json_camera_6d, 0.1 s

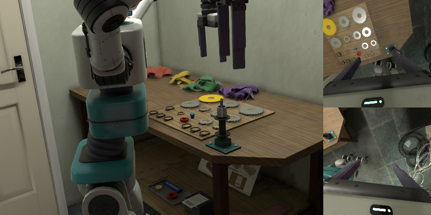R 155 -114 895, 8 94 32, 6 31 -95, 128. L 200 -200 1563, 10 94 32, 43 25 -87, 128. Base. Camera 650, -8 -94 -32
{"right": {"position": [0.155, -0.114, 0.895], "rotation": [0.995, -0.097, 0.036, 0.065, 0.313, -0.947], "gripper": 0.128}, "left": {"position": [0.200, -0.200, 1.563], "rotation": [0.897, -0.227, 0.378, 0.429, 0.251, -0.868], "gripper": 0.128}, "base": [0.000, 0.000, 0.000]}

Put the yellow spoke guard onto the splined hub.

{"right": {"position": [0.155, -0.114, 0.895], "rotation": [0.995, -0.096, 0.036, 0.064, 0.312, -0.948], "gripper": 0.128}, "left": {"position": [0.206, -0.188, 1.616], "rotation": [0.860, -0.251, 0.444, 0.500, 0.240, -0.832], "gripper": 0.128}, "base": [0.000, 0.000, 0.000]}
